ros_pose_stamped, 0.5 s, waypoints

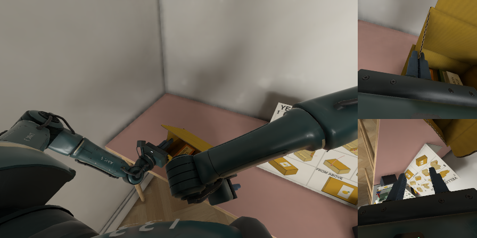R 353 -17 226, 59 -44 -67, 76 60 27, 50. L 487 243 110, 97 -22 -5, -22 -97 9, 2. Base. Head 24 41. Camera 107 34 614, 69 30 -66, 40 -92 0
right_pose: {position: {x: 0.3535, y: -0.0169, z: 0.2260}, orientation: {x: 0.446, y: 0.798, z: -0.054, w: 0.401}}
right_gripper: {position: 0.0501}
left_pose: {position: {x: 0.4866, y: 0.2434, z: 0.1098}, orientation: {x: 0.722, y: -0.049, z: 0.682, w: 0.108}}
left_gripper: {position: 0.0020}
base: {forward: 0.0000, left: 0.0000, turn_left: 0.000}
head: {pan: 0.411, tilt: 0.714}

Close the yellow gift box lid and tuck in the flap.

right_pose: {position: {x: 0.3687, y: 0.0020, z: 0.2719}, orientation: {x: 0.586, y: 0.759, z: -0.045, w: 0.280}}
right_gripper: {position: 0.0691}
left_pose: {position: {x: 0.4864, y: 0.2433, z: 0.1109}, orientation: {x: 0.719, y: -0.048, z: 0.685, w: 0.109}}
left_gripper: {position: 0.0000}
